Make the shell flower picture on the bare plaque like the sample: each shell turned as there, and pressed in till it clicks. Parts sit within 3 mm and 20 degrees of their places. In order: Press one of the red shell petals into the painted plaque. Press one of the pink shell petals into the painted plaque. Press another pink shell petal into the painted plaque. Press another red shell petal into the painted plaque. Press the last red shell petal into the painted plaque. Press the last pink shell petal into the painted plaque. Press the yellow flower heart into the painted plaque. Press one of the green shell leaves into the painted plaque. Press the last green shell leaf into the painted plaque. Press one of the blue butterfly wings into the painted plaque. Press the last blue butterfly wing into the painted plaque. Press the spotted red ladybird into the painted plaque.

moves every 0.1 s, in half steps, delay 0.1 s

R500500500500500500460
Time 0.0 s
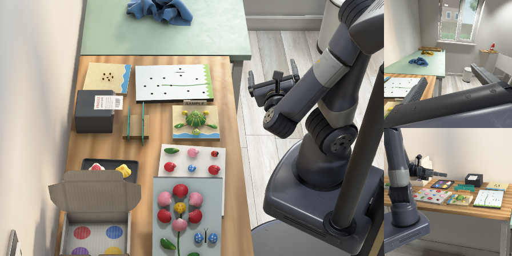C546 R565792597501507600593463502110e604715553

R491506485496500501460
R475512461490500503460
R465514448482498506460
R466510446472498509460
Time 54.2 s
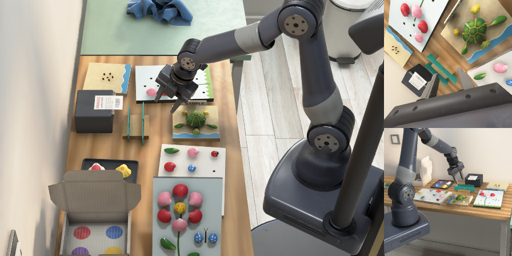C546 R489829590469594511583533455047e571721563

R509504410499470486500
R509508420497474480500
R510516424496474475500
R511522429496476475500
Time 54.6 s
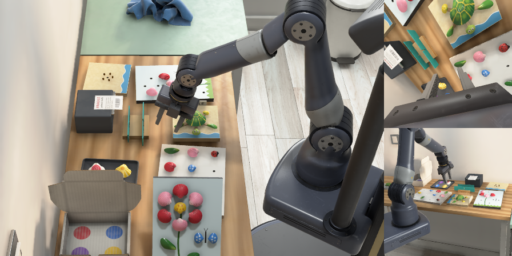C546 R492830570477597504594524476047e571721558

R512536433498480474500
R512546440498484474500
R508548461497490482500
R504542479498496491500
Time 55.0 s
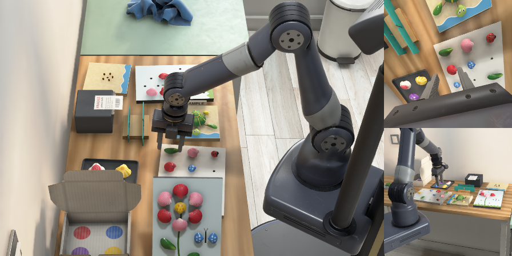C546 R494838555496600501600504492047e561725554

R502524493
hold
R503500500
hold
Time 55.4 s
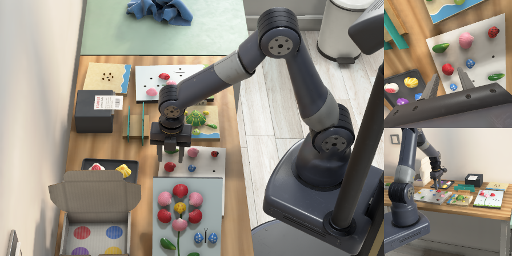C546 R495844552500600500600500494047e557727553

hold
R500512500500498500500
R499528496
R500534497
R502530499
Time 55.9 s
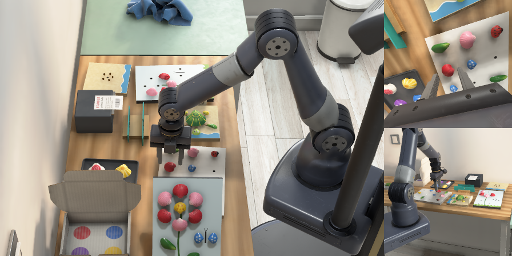C546 R495847551500600500600500494047e554729553

R501520502
R501508502
R501502502
R503500500
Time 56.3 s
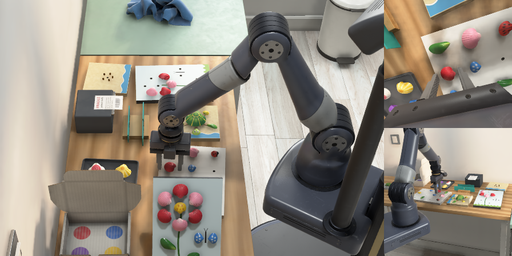C546 R495852551500600500600500494047e551730553

R503500500500500500476
hold
hold
hold
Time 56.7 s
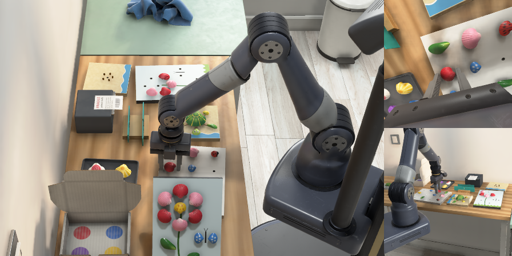C546 R495852551500600500600500494035e551731553

hold
hold
R501484502
R501464502
R499440508498500504500
